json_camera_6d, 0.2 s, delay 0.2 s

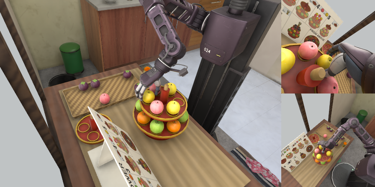R 31 6 690, -6 74 67, -90 26 -36, 59, tips 13 4 105, 20 74 105, 5 75 105, -8 34 53, -18 33 48. Base. Camera 659, 6 -74 -67
{"arm": {"position": [0.031, 0.006, 0.690], "rotation": [0.440, 0.624, -0.646, -0.896, 0.258, -0.361], "gripper": 0.059, "thumb": [0.013, 0.004, 0.105], "index": [0.020, 0.074, 0.105], "middle": [0.005, 0.075, 0.105], "ring": [-0.008, 0.034, 0.053], "little": [-0.018, 0.033, 0.048]}, "base": [0.000, 0.000, 0.000]}

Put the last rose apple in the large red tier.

{"arm": {"position": [-0.001, -0.043, 0.675], "rotation": [0.571, 0.578, -0.582, -0.817, 0.338, -0.467], "gripper": 0.059, "thumb": [0.013, 0.004, 0.105], "index": [0.020, 0.075, 0.105], "middle": [0.005, 0.075, 0.105], "ring": [-0.008, 0.034, 0.055], "little": [-0.018, 0.033, 0.050]}, "base": [0.000, 0.000, 0.000]}
